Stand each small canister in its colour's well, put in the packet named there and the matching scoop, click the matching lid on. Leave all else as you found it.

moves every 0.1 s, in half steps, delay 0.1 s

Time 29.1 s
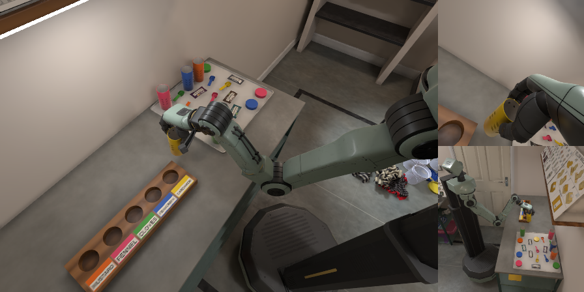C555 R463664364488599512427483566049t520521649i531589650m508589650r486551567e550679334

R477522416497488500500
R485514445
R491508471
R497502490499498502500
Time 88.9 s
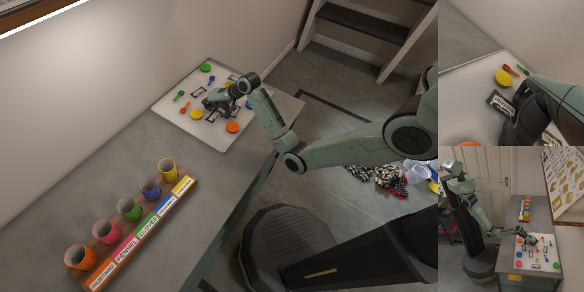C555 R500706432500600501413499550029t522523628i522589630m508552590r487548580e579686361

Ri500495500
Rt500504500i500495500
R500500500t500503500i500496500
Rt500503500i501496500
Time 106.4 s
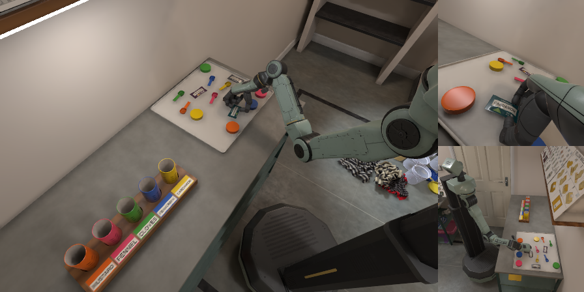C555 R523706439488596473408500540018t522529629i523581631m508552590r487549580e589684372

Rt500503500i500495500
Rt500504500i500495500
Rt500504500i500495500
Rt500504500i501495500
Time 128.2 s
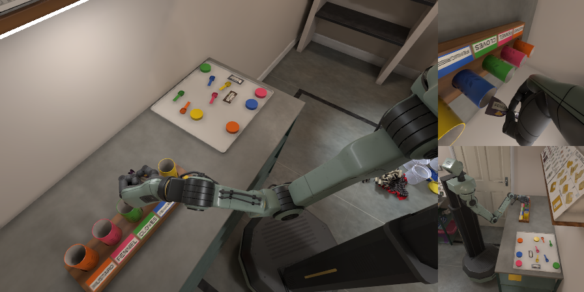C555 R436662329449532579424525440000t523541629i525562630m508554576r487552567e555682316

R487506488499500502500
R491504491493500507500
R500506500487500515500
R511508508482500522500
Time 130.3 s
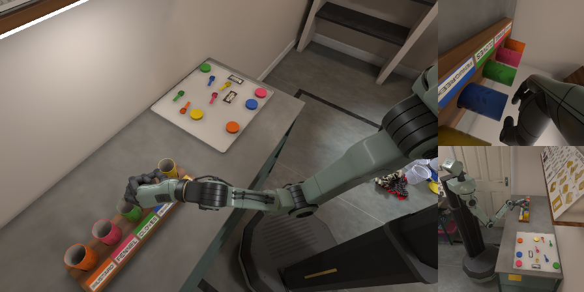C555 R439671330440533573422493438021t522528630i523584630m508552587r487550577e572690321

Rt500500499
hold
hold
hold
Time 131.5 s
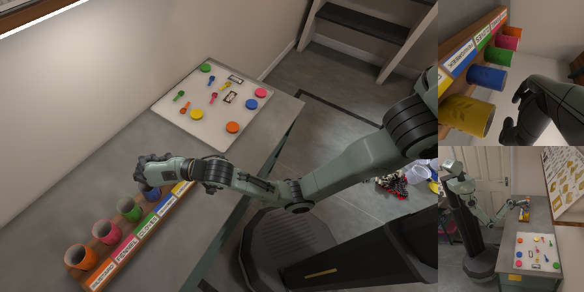C555 R446668344450544574416493447022t522527629i523585630m508552590r487548580e570689324

R548510611472530484500
R551510611471530486500
R551512611469530488500
R550514612468528489500
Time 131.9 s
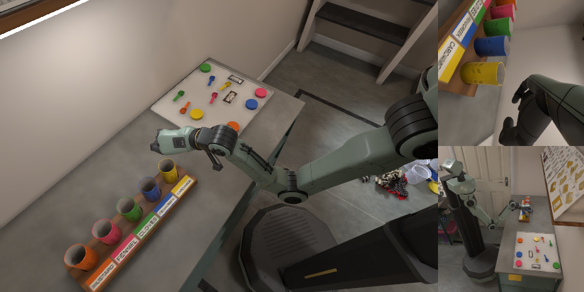C555 R460671371474567569405494470022t522527629i523585630m508552590r487548580e566688332

R550514612470528491500
R550514612469530492500
R550514612469530495500
R551516614468530497500
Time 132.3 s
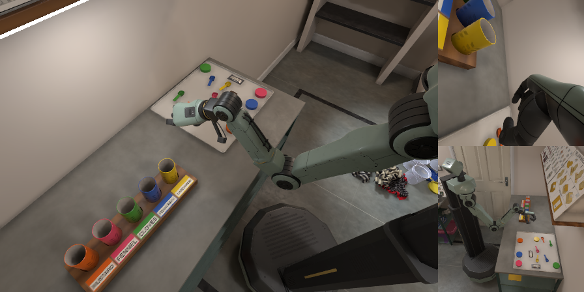C555 R472675396492584554400495493022t522527629i523585630m508552590r487548580e564685344

R553514615468528499500
R553514615469528502500
R554518613469530502500
R554518613469530505500
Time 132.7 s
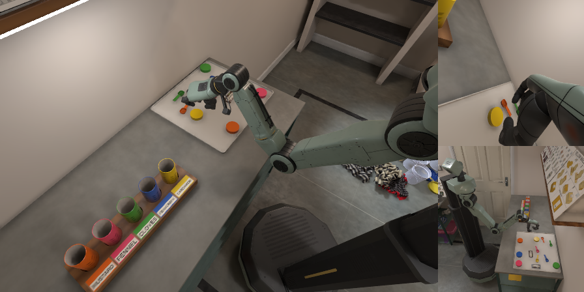C555 R484679420502595532401497516022t522527629i523585630m508552590r487548580e564681359

R554518613471528506500
R556518614470528508500
R557518615470528511500
R558520614472530512500
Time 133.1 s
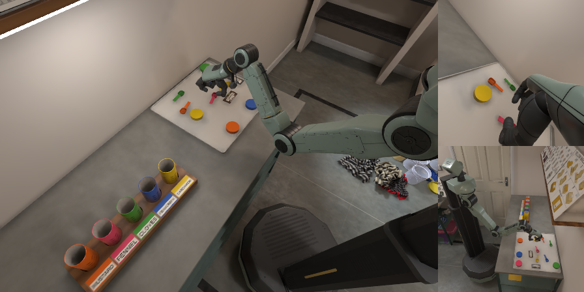C555 R496684444502600507407499538022t522527629i523585630m508552590r487548580e568675375

R557522613472530514500
R556524610474528516500
R554526606477528515500
R547528588482526514500
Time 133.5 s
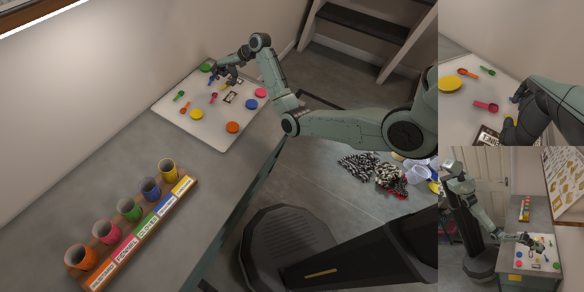C555 R508689468491598485418501557022t522527629i523585630m508552590r487548580e575668390

R535530567488520513500
R521528540494512508500
R507524517498506503500
R499514504
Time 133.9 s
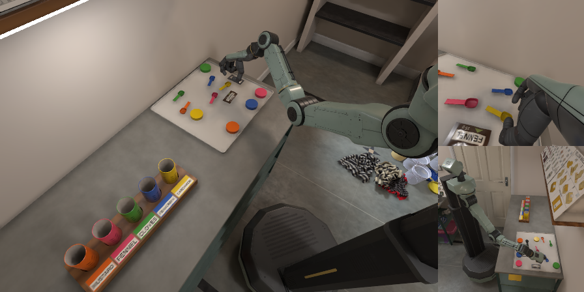C555 R515695481481595477426501567022t522527629i523585630m508552590r487548580e581662399

R500504500
hold
hold
hold
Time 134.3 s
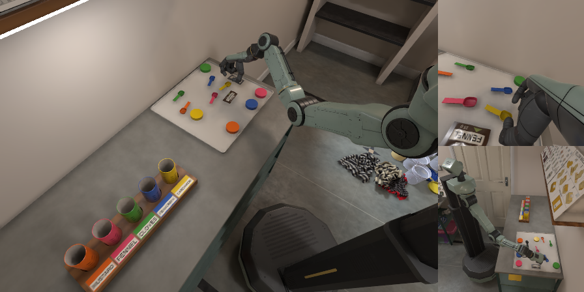C555 R515696481480595478426501568022t522527629i523585630m508552590r487548580e581662399

hold
R498500499
R498500499
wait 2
R500514500
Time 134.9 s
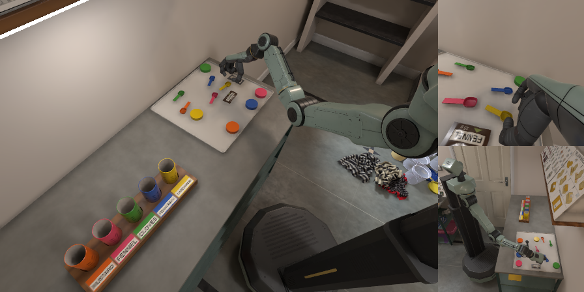C555 R515696481480596478426501568022t522527629i523585630m508552590r487548580e581663398

R502528501502502501500
R502540501
R502544501
R502534501
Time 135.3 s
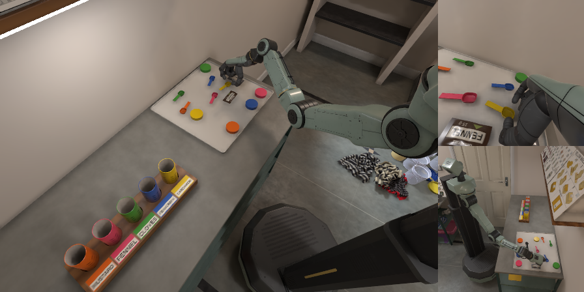C555 R515703481480596479427500568022t522527629i523585630m508552590r487548580e581664397

R500518500
R500506500
R500502500
hold
hold
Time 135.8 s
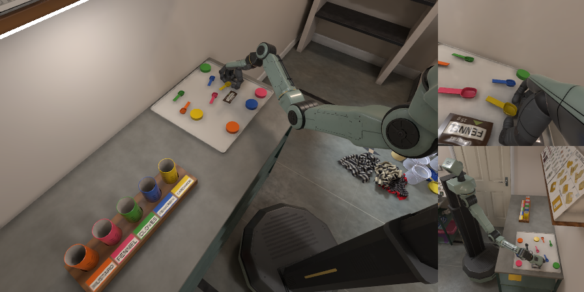C555 R515707481480596479427500568022t523527629i523585630m508552590r487548580e582665397

hold
Rt500502500i500498500
Rt499505500i500495500
hold
Rt500503500i501495500
Rt500502500i500495500
Ri500495500
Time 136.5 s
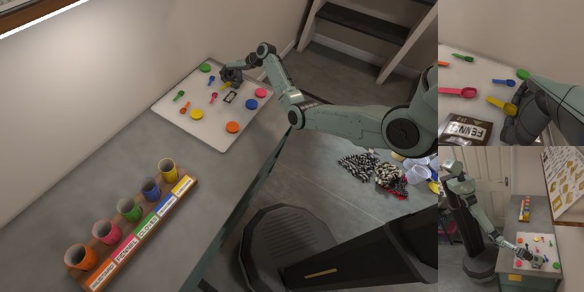C555 R515707481480596479427500568015t522532629i523580630m508552590r487548580e582665397

Rt500502500i501495500
Rt500503500i501495500
Rt500500499i500499500
Rt500502499i500498498m500500497r500501497
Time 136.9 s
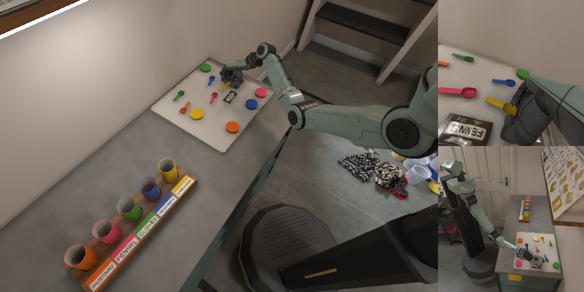C555 R515707481480596479427500568011t522533629i524575631m508552590r487548580e582665397

R500498500t500501499i500499498m500499496r500500496
R500482497t500502500i500498499
R497464493501498498500m500500496r500500497
R486444475507490493500
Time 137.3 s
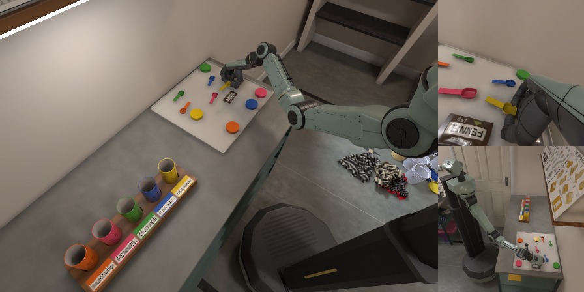C555 R515705481480596479427500568010t522534628i524575630m508552586r487548576e582665396

R475432452515480489500r500501498
R462434423521470485500
R453442402526464482500
R449450389528460481500
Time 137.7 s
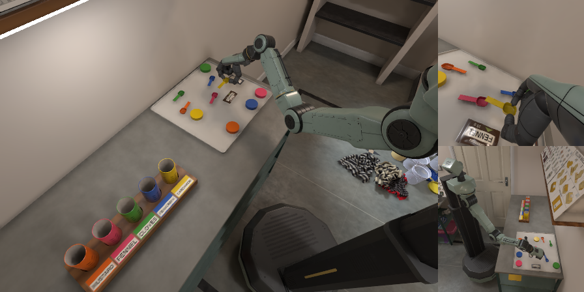C555 R510692472489599487418498558010t522534629i524576630m508552583r487549573e578667392

R447456385529460484500t500502499i500496499m500500499r500500499
R448460384529460487500m500501498
R450462385531460488500r500501499
R451462383531460491500m500500498r500501499
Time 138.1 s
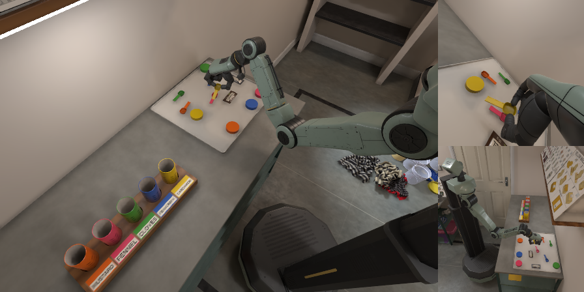C555 R500682448502599510405498531010t522535629i524575631m508553582r487549573e570674380

R450464382532460493500
R451466383532460496500
R454468383533462499500
R454468383533462502500
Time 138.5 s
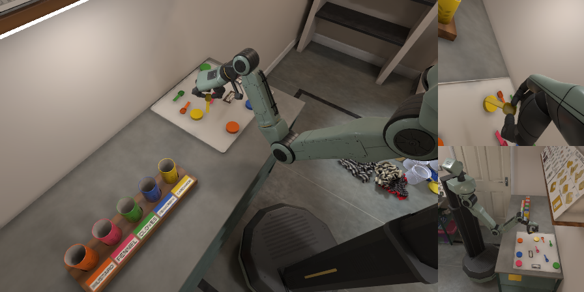C555 R489673423499593536400499501010t522535629i524575631m508553580r487550572e565679366

R454468386532460503500
R456470387533460506500
R456472387532462511500
R458472388531462512500
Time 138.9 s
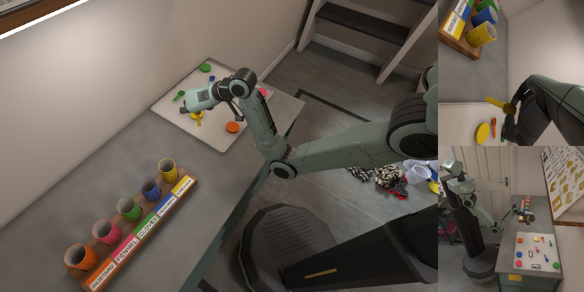C555 R478666399483581557404500472010t522535629i524575631m508553580r487550572e563683352

R458470388529462514500
R458472391529462518500
R458476391528460520500
R460476392526460522500
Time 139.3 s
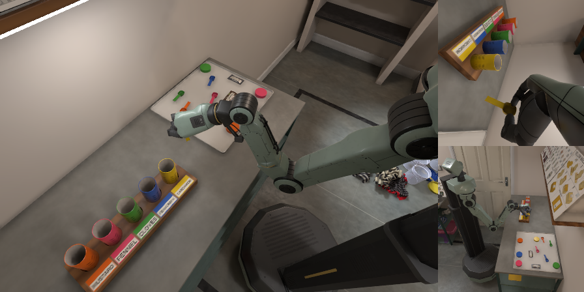C555 R468658374457562566416500445010t522535629i524575631m508553580r487550572e566687340

R461478397522462524500
R467490417518468520500
R474502437513476517500
R485512462507486510500
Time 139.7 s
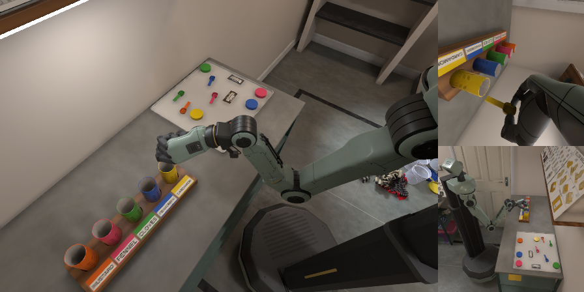C555 R458653352432542560434500425010t522535629i524575631m508553580r487550572e571690333

R493516483504492505500
R496512495t500501499
Ri500497499m500500501
Rr500499501
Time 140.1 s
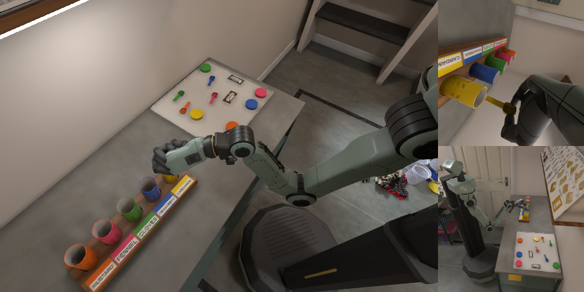C555 R455656346426536556440500420010t522535629i524575631m508553580r487550572e575691331

hold
Rm500500501
R500500500
R497502500
R493506503
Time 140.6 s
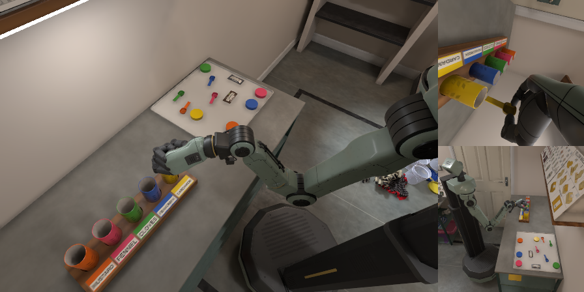C555 R455656346426536556440500420010t522535629i523575631m508553582r487549573e575691331

R492516504
R492528504
R495536504
R499540502
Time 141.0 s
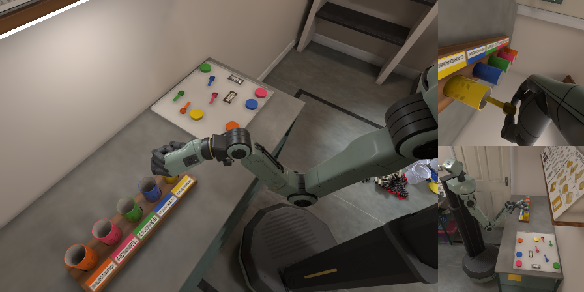C555 R453660347426536556440500420010t522535629i523575631m508553582r487549573e576692331

R500544500
R501544498
R503538500
R503526500
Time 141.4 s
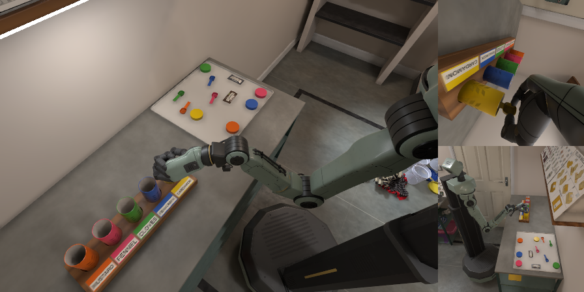C555 R453670347426537556440500420010t522535629i523575631m508553582r487549573e582693331

R503514500
R500504500
hold
hold
R500500500
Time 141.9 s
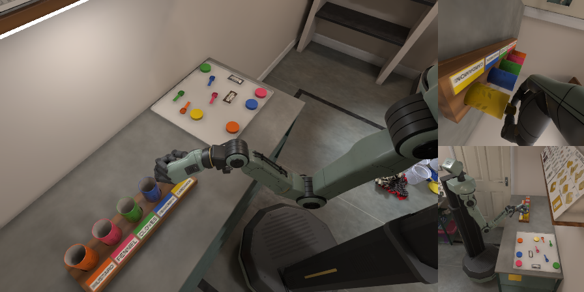C555 R454672347426536556440500420010t522535629i523575631m508553582r487549573e584694330

Rt500501500i500498499
Rt499500500i500499500
Rt500499500i500501500
hold
Rt500499500i500501500
